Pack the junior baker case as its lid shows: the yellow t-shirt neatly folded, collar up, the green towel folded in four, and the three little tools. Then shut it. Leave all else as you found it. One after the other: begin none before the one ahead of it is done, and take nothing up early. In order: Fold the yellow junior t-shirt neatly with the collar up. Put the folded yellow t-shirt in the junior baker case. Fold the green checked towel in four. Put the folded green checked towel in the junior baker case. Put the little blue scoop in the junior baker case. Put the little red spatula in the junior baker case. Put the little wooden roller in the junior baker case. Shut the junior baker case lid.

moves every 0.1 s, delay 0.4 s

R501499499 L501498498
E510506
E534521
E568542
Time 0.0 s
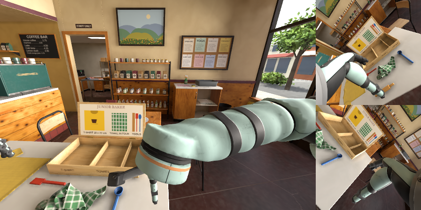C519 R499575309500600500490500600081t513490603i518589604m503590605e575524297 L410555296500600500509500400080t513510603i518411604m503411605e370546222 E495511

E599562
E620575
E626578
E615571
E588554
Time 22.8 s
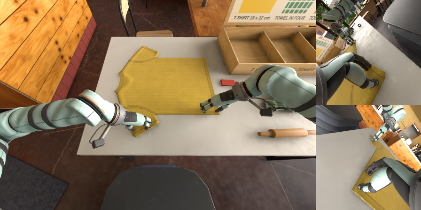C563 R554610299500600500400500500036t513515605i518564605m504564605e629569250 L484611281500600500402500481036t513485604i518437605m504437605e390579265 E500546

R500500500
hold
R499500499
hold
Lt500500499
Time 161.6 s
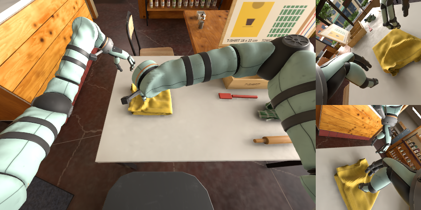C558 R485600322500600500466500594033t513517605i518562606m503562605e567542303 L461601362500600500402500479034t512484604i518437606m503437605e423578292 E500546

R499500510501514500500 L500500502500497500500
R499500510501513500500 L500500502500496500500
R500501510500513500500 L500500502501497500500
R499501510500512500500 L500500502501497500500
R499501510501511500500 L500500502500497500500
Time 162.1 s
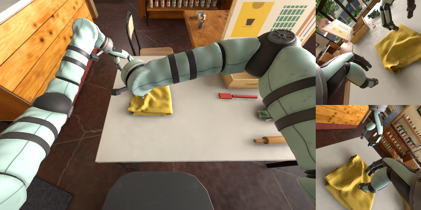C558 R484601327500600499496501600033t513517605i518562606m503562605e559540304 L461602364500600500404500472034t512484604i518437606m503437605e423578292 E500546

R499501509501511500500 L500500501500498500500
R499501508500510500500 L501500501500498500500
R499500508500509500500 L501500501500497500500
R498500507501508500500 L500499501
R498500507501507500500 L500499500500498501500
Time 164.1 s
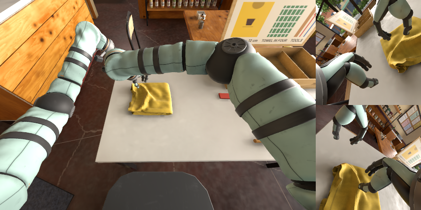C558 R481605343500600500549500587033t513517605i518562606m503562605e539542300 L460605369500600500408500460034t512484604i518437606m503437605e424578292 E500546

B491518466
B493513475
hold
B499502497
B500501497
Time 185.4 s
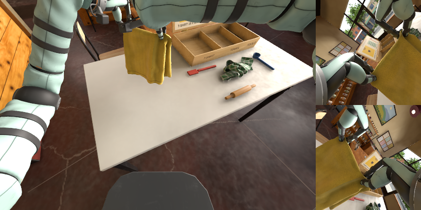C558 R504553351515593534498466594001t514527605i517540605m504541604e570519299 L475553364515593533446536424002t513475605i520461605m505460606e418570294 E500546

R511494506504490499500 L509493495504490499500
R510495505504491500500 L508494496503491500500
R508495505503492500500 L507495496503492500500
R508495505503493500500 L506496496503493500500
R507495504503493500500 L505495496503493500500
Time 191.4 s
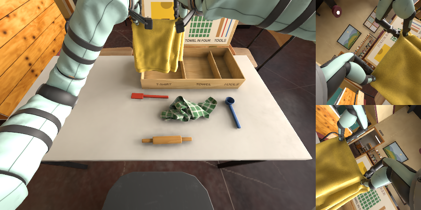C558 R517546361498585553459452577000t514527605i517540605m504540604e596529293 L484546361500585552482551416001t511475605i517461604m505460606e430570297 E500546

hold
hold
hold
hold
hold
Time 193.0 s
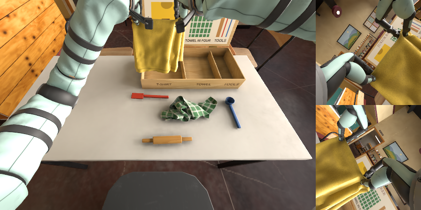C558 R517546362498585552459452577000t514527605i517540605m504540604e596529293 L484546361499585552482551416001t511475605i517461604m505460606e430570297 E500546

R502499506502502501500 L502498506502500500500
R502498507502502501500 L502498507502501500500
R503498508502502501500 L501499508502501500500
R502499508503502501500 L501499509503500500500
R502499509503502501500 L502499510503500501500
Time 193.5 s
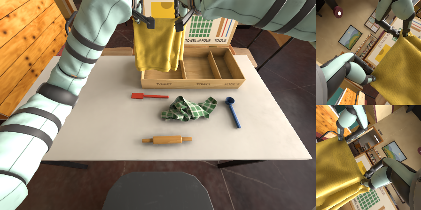C558 R517546364499584554461450577000t514527605i517540605m504540604e595530293 L485546364499584554483553417001t511475605i517461604m505460606e430570297 E500546

R503498511503502501500 L502498511503501500500
R503498512503502501500 L502498512503501500500
R503499513504502501500 L503499513504500500500
R503499514504502502500 L503499514504500500500
R504499515504502502500 L503498515504501500500
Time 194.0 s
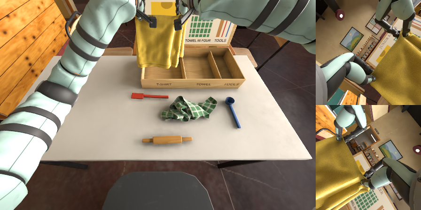C558 R519546370499582557465446577000t514527605i517540605m504540604e594532294 L486546370499582557482556419001t511475605i517461604m505460606e431568297 E500546

R504499516505503502500 L503499516504501500500
R504499517505503502500 L503499517505501500500
R503499517505502501500 L503499517505500500500
R503498518505502501500e491504504 L502499518505500500500
R503499519505502501500 L502499519505501499500
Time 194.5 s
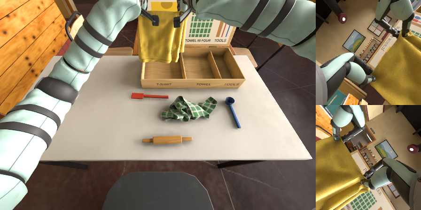C558 R520546378499578562470441574000t514527605i517540605m504540604e592535296 L488546378499578562481561423001t511474605i517461604m505460606e432566298 E500546

R503499519505501501500 L502499519505501499500
R503500519505501501500 L502500519505500500500
R503500520506501501500 L502500520506500500500
R503501521506501501500 L502501521506500500500
R502502522506500501500 L502503522506500500500
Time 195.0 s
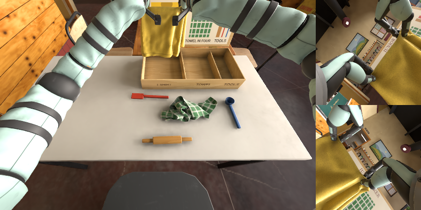C558 R522547390500573569475434570000t514527605i517541605m504540604e588538298 L490547389500573569480567429001t511474605i517461604m505460606e434564299 E500546

R502503521506500500500 L502504521506500499500
R502505520506501500500 L501505520506500500500
R502506518505501500500 L501506517505500500500
R501506515505500500500 L500506515504500500500
R501506511504500501500 L500506512504500500500
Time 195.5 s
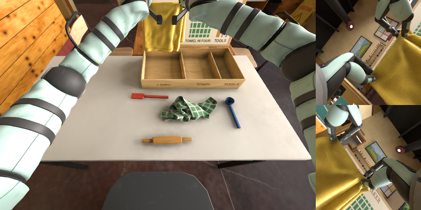C558 R524548402499566575477427564000t514527605i517541605m504540604e581543301 L491548402499566575480574435001t511474604i517461604m505460606e440560300 E500546

R501506508 L500506508
R501506505502500500500 L500507504
R500506502 L500507501
R500508501 L498508500501500500500
R500509501 L499509499
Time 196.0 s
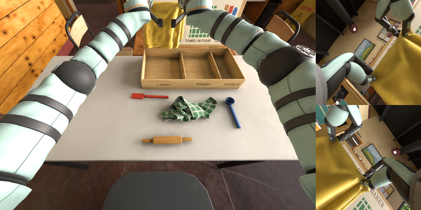C558 R524552413499559580478421558000t514528605i517541605m504540604e573548302 L491552413499559581480579442001t511474604i517461604m505460606e449556301 E500546

R499510500e492504501 L499510499
R500510499 L498510498
R500509499 L499510498
R500509498 L499509497
R500509497 L499508496
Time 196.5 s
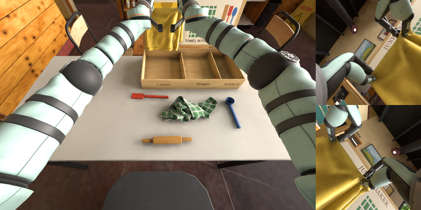C558 R524557416499558581478421557000t514527605i517541605m504540604e569551303 L492557416499558581480580443001t511474604i517461604m505460606e453556300 E500546

R500507498 L498507496
R500503498 L498503496
hold
hold
hold
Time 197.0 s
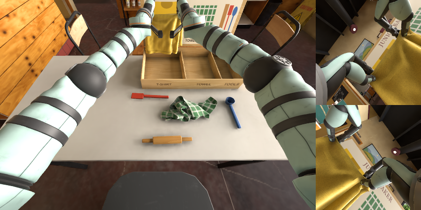C559 R524564416499558581478421557000t514527605i517541605m504540604e568554303 L492564416499558581480580443001t511474604i517461604m505460606e456558300 E500546

hold
hold
R500497497
hold
hold
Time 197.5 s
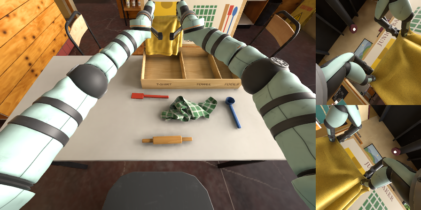C559 R524565416499558581478421557000t514527605i517541605m504540604e567555303 L492565416499558581480580443001t511474604i517461604m505460606e456558300 E500546

hold
hold
hold
hold
hold
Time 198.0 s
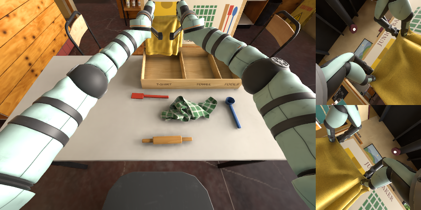C559 R524565416499558581478421557000t514527605i517541605m504540604e568555303 L492565416499558581480580443001t511474604i517461604m505460606e456558300 E500546

hold
R499502498 L497501495
R499506498 L496505495499501500500
R499508498499501499500 L496508496
R499509498 L497509497499500499500
R499509498499500500500 L497509496
R500509498498500500500 L498508495499500500500
R500509496498500500500 L498509494498500500500
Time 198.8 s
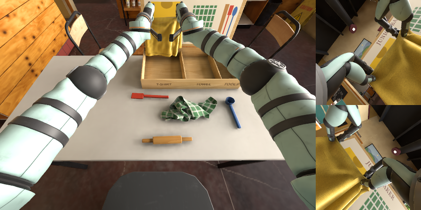C559 R524567416499558581478421557000t514528605i517541605m504540604e567556303 L491567416500559581480579442001t511474604i517461604m505460606e455559299 E500546

R500509494497500500500 L499509492497500500500
R500509491496500500500 L498508490495500500500
R500509488495500500500 L498508487494500500500
R501509485493500500500 L498509484494500500500e483511499
R500510482492500500500 L498510482493500500500
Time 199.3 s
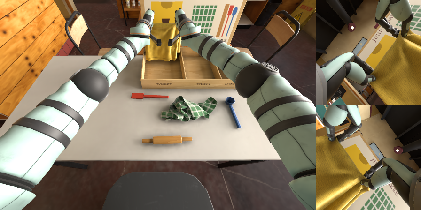C559 R524574416500561579478423560000t514527605i517541605m504540604e565559302 L491574416500561579481578440001t511474604i517461604m505460606e456561299 E500546

R500511481491500500500e512495499 L498511481491500500500
R500512482490500500500 L499511481490500500500
R500512483490500500500 L500512482490500501500
R501513483490500500500 L499513483491500501500
R501513483490500500500 L499513483491500500500
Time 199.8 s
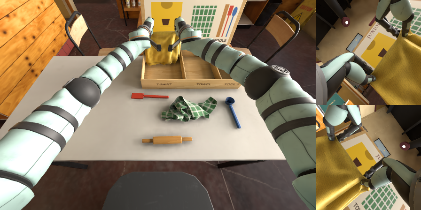C558 R524581409500570571478431569000t514527605i517540605m504540604e572560301 L491581409500570571481570431001t511474605i517461604m505460606e447568298 E500546

R500512484490500500500 L499512484490501500500
R500511484491500500500 L499511485490500500500
R500511485491500500500 L499510485491500500500
R500511486491500500500 L499510485491500500500
R500509486491500500500 L499510486491500500500i499511495
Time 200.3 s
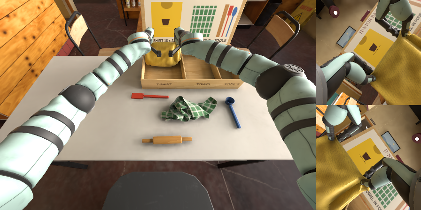C558 R524589400500582557478444580000t514527605i517540605m504540604e578558300 L491589399500582557480556420001t511475605i517461604m505460606e441574296 E500546

R500508487491500500500 L499509487492500500500
R500508488492500500500 L499508488493500500500
R500507489493500500500 L499506489493500500500
R500506490494500500500 L500505490493500500500
R500504491494500500500e499496501 L500505491494500500500
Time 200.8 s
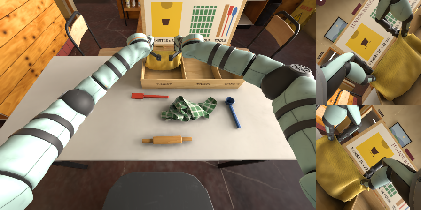C558 R524596392500590543478458588000t514527605i517540605m504540604e581558300 L491596391500591542480542411001t511475605i517462604m505460606e439577295 E500546

R500504491495500500500e499496501 L499504492495500500500e499498501
R500503492496500500500 L499503493496500500500
R500502494496500500500 L499502493496500500500
R500502494496500500500 L499502493496500500500
R500502494497500500500 L499502495497500500500
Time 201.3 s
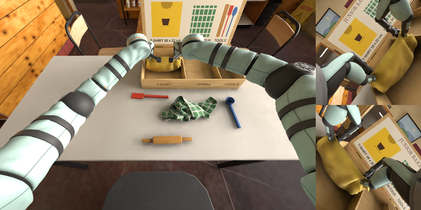C559 R524600387500595531478470593000t514527605i517540605m504540604e582556300 L491601386500595531480531407001t511475605i518462604m505460606e439579294 E500546

R500500496498500500500
R500499498
L499498498
hold
hold
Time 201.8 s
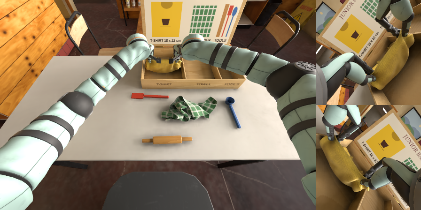C558 R524603384500597525478476594000t514527605i517540605m504540604e583556300 L491603383500597525480525405001t511475605i518462604m505460606e438579294 E500546

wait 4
L500499498499500500500
R501500498499500500500 L500500498498500500500
R501501496497499500500 L500501497497500500500
R500501495496499500500 L500501496497500500500
R500501495497500500500 L500501495497500500500
R500501494497500500500 L499501494497500500500
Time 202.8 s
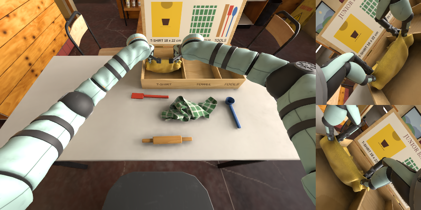C558 R524603384500597524478476595000t514527605i517540605m504540604e583556300 L491603383500597524480523405001t511475605i518462604m505460606e438579294 E500546

R500501494496500500500 L499501494496500500500
R500501495496500500500 L499501494496500500500
R500502495496500499500 L499501494496500500500
R500501494496500499500 L500502495496500500500
R500501494497500500500 L500501495496500501500
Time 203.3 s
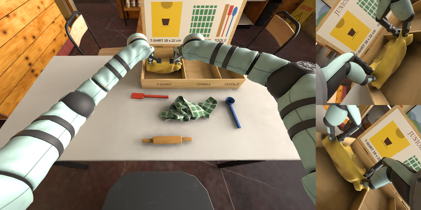C558 R524605381500598518477482596000t514527605i517540605m504540604e583555300 L491605381500598518481518403001t511475605i518462604m505460606e439579294 E500546

R500502495497500500500 L499501494496500501500
R501502495496500500500 L499502495496500500500
R500501495495500500500 L499502495496500500500
R500501495496500500500 L499501495496500500500
R500502495496500500500 L499502495496500500500
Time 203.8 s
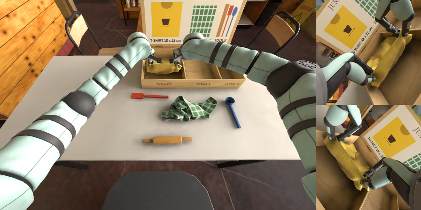C558 R524607379500599511477489597000t514527605i517540605m504540604e583555300 L491607379500599510481510402001t511475605i518462604m505460606e440579294 E500546

R501502495496500500500 L499502495496500500500
R500502495496500500500 L499501495496500500500
R500502495495500500500 L499501495496501500500
R500502495495500500500 L499502495496500500500
R500502496496500500500 L500503495495500500500
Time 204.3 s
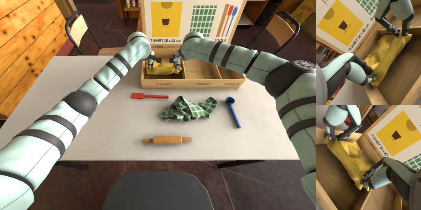C558 R524609377500600503477497597000t514527605i517540605m504540604e582555300 L491609376500600503481502402001t511475605i518462604m505460606e441579294 E500546

R500502496496500500500 L500502495495500500500
R500502495495500500500 L499502495495500500500
R500503495495500500500 L499503495495500500500
R500503496495500500500 L499503496495500500500
R500502496495500500500 L499502496495500500500
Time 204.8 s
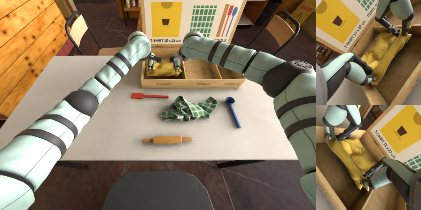C558 R524611375500600494477505597000t514527605i517540605m504540604e581555300 L491611374500600494480494402001t511475605i518462604m505460606e442578295 E500546

R500502496495500500500 L499502496495500500500
R500503496495500500500 L499502496495500500500
R501503496495500500500 L499503495495500500500
R501503496495500500500 L499503495495500500500
R500503496495500500500 L499503496495500500500
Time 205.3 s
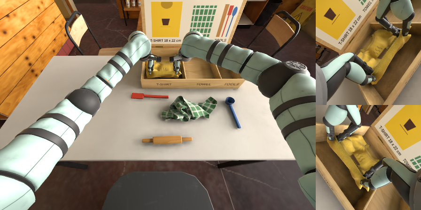C558 R524613373500599485477515596000t514527605i517540605m504540604e578556301 L491613372500599484481485403001t511475605i518462604m505460606e445577295 E500546

R500503496495500499500 L499503496495500500500
R500503497495500499500 L499503496495500500500
R500503497495500500500 L499503497495500500500
R500503496494500500500 L499503497494500500500
R500503496494500500500 L499503496494500501500
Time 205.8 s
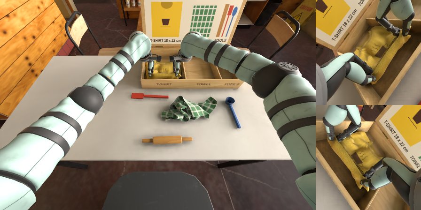C558 R524616371500597475477525594000t514527605i517540605m504540604e575557301 L491616371500597474481475405001t511475605i518462604m505460606e447575296 E500546

R501503497495500500500 L499503495495501501500
R501503497495500500500 L499503496495501500500
R500503497495500500500 L499502496495500500500
R500502497496500500500 L499502496496500500500
R500501497497500500500 L498501495497500500500e527470500
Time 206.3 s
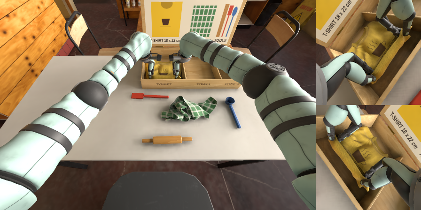C558 R524619370500593464478535591000t514527605i517540605m504540604e570559302 L491619370500593464481465408001t511475605i518462604m505461606e453570297 E500546

R500500497498500500500 L498499494e521476499
Le509491499
hold
hold
hold
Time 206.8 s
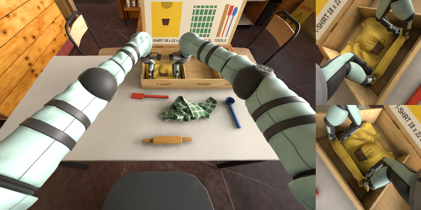C558 R524621369500590457477542588000t514527605i517540605m504540604e564560302 L491621369500590457480458412001t511475605i518462604m505461606e463559298 E500546

hold
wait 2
R501497497501500499500 L499497496e487515502
R501495497503500499500 L498495495501499500500e473528502
R500494497503500500500 L497494494502499500500e474527500
R500492496502500500500 L497493494502500499500
